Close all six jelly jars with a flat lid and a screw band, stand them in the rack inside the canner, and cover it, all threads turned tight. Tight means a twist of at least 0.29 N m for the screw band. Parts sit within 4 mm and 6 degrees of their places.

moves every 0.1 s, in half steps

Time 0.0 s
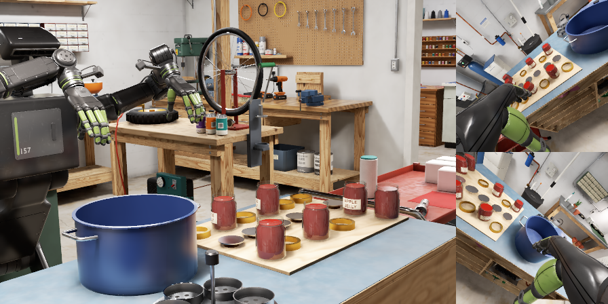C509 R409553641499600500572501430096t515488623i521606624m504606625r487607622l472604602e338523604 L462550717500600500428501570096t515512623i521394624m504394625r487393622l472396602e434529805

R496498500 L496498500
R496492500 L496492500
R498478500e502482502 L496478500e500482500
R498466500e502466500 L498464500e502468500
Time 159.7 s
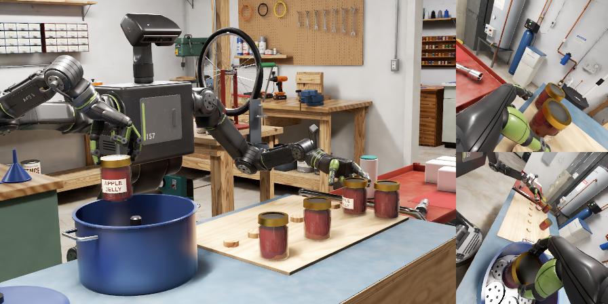C509 R431557585500600501584499554063t515507625i524586626m506586625r490542556l478542551e358533612 L590599692506544410400500493096t515511623i523396625m506396625r490460566l479461559e517599792

R458498471498460502500e521486490
R477496486498476502500
R492494497
hold
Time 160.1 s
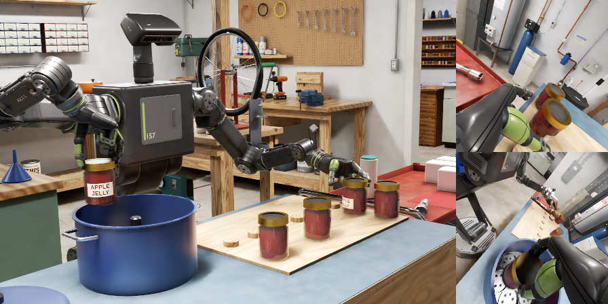C509 R425557580500600500572499570063t515507625i524586626m506586625r490542556l478542551e361531611 L590599692506544410400500493096t515511623i523396625m506396625r490460566l479461559e517599792

hold
hold
R500496504500498500500
R502494506 L502500506
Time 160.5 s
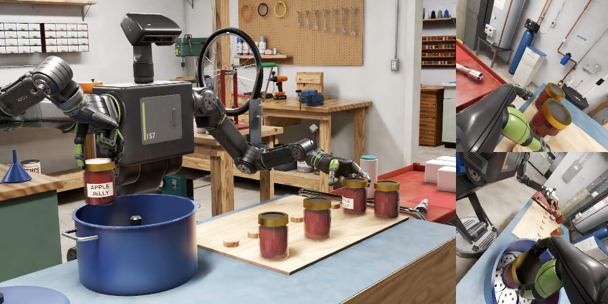C509 R425557580500600500571500570063t515507625i524586626m506586625r490542556l478542551e361531610 L590599692506544410400500493096t515511623i523396625m506396625r490460566l479461559e517599792

R502494506
hold
hold
R500504504 L500500498500498500500
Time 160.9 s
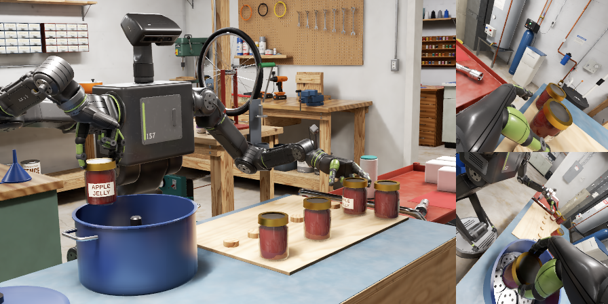C509 R425557580500600500571500570063t515507625i524586626m506586625r490542556l478542551e361531610 L591600692506544410400500493096t515511623i523396625m506396625r490460566l479461559e517599792

R500516504t500526497i498486499m500486498r500501500 L499504490500496500500
R500536502 L497510480500492500500
R500554502498500500500 L496516472500488500500
R500572502 L496518468500490500500
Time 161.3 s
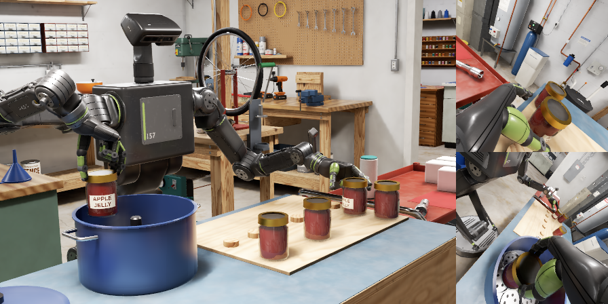C509 R425566580500600500571500570063t515507625i524586626m506587625r490543556l478542551e359533611 L590602688511544411401500487096t515511623i523396625m506396625r490460566l479461559e514604785

R498584502 L500518468500492500500
R498582502 L502516470500494500500
R500572502 L502514472
R500556504 L503510480
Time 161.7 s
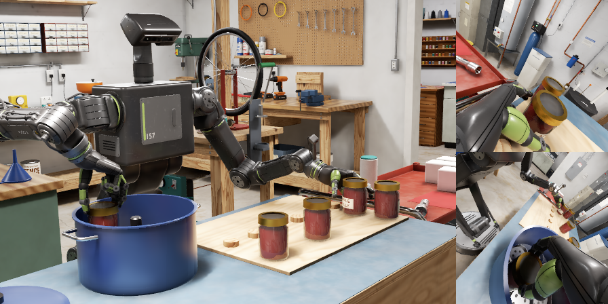C509 R425585580500600500571500570063t515507625i524586626m506587625r490543556l478542551e358538612 L591606680515544412401500483096t515511623i523396625m506396625r490460566l479461559e512609775

R500544504 L503508486
R500530504 L502504494
R500520504 L502500500
R500510504 L500498502
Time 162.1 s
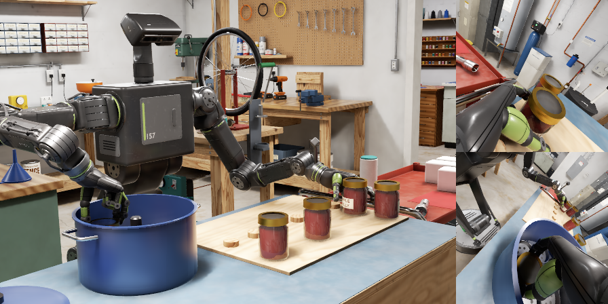C509 R425594580500600500571500570063t515507625i524586626m506587625r490543556l478542551e358539612 L591608678515544412401500483096t515511623i523396625m506396625r490460566l479461559e512609773

R500504504
hold
hold
R500502502t501514499i499493500m500493499 L500498502t500489501i500511500m500512500
Rt501500500i500499500m500499500 L500498502500498500500
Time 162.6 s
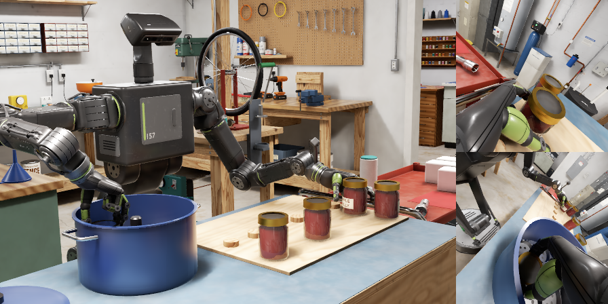C509 R425594580500600500571500570064t514507625i524586625m506586625r490543556l478542551e358539612 L591607678515544412401500483096t515509624i523399626m506398625r490460566l479461559e512609773

Rt500498500i500502500m500502500 Lt500487500i500511500m500512500
R498500502t500496500i500505500m500505500 Lt500490500i500510500m500512500
R498494502t500496500i500507500m500506500r500499502l500499501 Lt499488500i500512500m500512500
R498484502t500496500m500505500r500500504l500499503 Lt499497500i500506500m500507500
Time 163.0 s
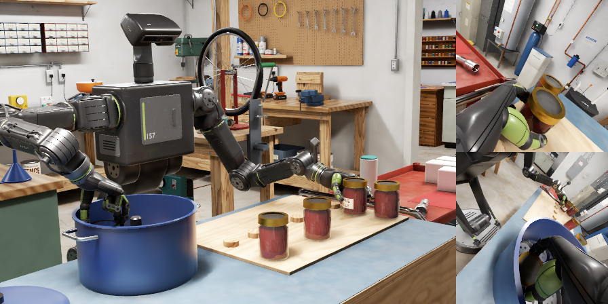C509 R425594580500600500571500570072t515503625i524590626m506591625r490543556l478542551e358539612 L591608678516544412402500482068t515496624i523413626m506413625r490460566l479461559e512610772

R500464504t500498500i500503500m500502500r500498506l500499503 Lt500487500i500501500m500502500r500500499l500500499
R502450506r500499503l501498506 Lt501471497i499508500m500509498r500500497l500500498
R513440513500494500500r500497504l500499503e508484497 L498492502500502500500t503456492i499516499m500516496l500500497
R528440526500488500500r500498503l500500503e516482493 L496488500500506500500i499519499m500519496r500500497
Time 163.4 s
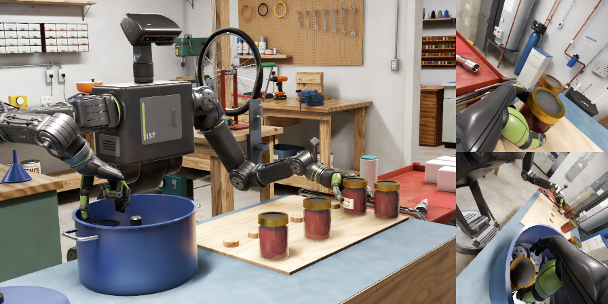C509 R426585581500600500570500572077t515501625i524593626m506593625r490541562l478539557e358538611 L591607678515545412401500483066t514492624i523412626m506412625r490460564l479461558e512609772

R551450542500482500500l500500502e527480486 L482482495498516500500t504458491i499522498m499523495r500500497l501499497e526480530
R566466557500476502500r500500502e541480479 L463478489498530500500e540466547
R581480568500470500500e556482474 L438474479498550500500t506459490r500500497l501499498
R588494572500466500500r500501501l501500501e566484473 L422480470500564500500t506458490r499500497l500500498
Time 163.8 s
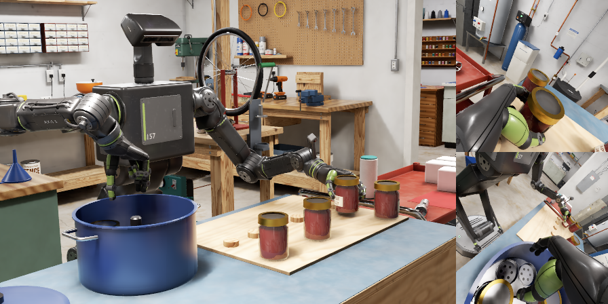C509 R441577592500600499556501583077t515501625i524593626m506593625r490540565l478539558e366533607 L582604674494544411400500506065t514492625i523412626m506412625r491460561l479460555e520602782

R579498564500470500500r500501501e564484477 L422486470500564500500
R566500553500476500500e559486482 L432492475498558500500r500499497l500500498e557430518
R558498548500478498500e557488486 L436492477498552500500e533466490
R564500553500474498500e569490485 L425490467500560500500e519498460
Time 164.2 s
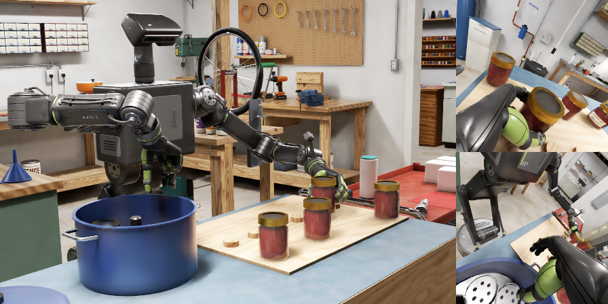C509 R457577605499600499537501593077t515501625i524593626m506593625r490540566l479539559e380530603 L565603668456544422413499549065t514492624i523412625m506412625r490459557l479460552e532588786

R577502564500470500500e587488488 L407488457500574500500r499499499l500499499
R590506572502466500500e608492490 L392486450498584502500
R596512575502464500500e620498497 L384488446496590502500
R598514577500464500500e625498509 L381490443496592500500r500498499l500499499
